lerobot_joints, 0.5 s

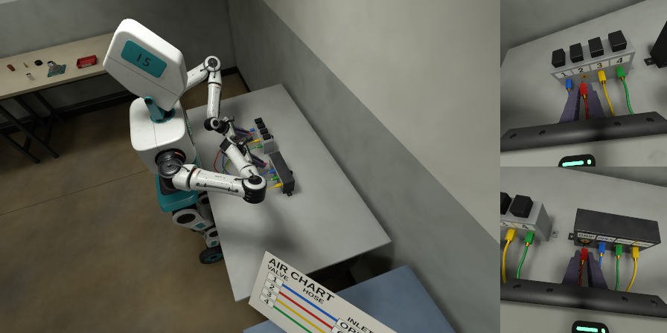R joints 86 35 -106 132 -140 86 104, 436 -112 76, 58 -1 -82, -1 -100 1, 16. L joints 99 19 -127 133 -144 91 122, 434 122 76, 71 12 -69, 0 -99 -17, 16. Torso joints 392. Base. Camera 221 -841 1102, 12 58 -81, 94 -32 -9
{"right_j1.pos": 85.8, "right_j2.pos": 34.7, "right_j3.pos": -106.2, "right_j4.pos": 131.7, "right_j5.pos": -139.9, "right_j6.pos": 86.4, "right_j7.pos": 104.1, "right_grip.pos": 13, "left_j1.pos": 99.3, "left_j2.pos": 19.5, "left_j3.pos": -127.2, "left_j4.pos": 133.4, "left_j5.pos": -144.3, "left_j6.pos": 90.5, "left_j7.pos": 122.0, "left_grip.pos": 13, "t1.pos": 392.4, "forward.pos": 0.0, "left.pos": 0.0, "turn_left.pos": 0.0}

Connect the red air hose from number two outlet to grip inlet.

{"right_j1.pos": 84.5, "right_j2.pos": 34.6, "right_j3.pos": -107.8, "right_j4.pos": 128.5, "right_j5.pos": -142.0, "right_j6.pos": 83.2, "right_j7.pos": 102.8, "right_grip.pos": 0, "left_j1.pos": 97.7, "left_j2.pos": 19.6, "left_j3.pos": -128.8, "left_j4.pos": 129.6, "left_j5.pos": -146.7, "left_j6.pos": 87.2, "left_j7.pos": 120.9, "left_grip.pos": 0, "t1.pos": 392.2, "forward.pos": 0.2, "left.pos": 0.0, "turn_left.pos": 0.0}
